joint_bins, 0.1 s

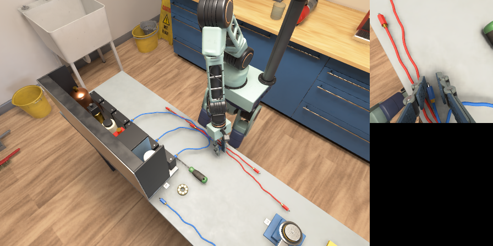R joints 3 32 22 144 -27 -3 -32, 314 157 25, 7 25 -97, 96 -28 0, 26. Torso joints 430. Base. Camera 791 365 976, -42 -39 -82, -66 75 -2

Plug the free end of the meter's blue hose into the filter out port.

128 128 128 128 128 128 128 47 128 128 128 128
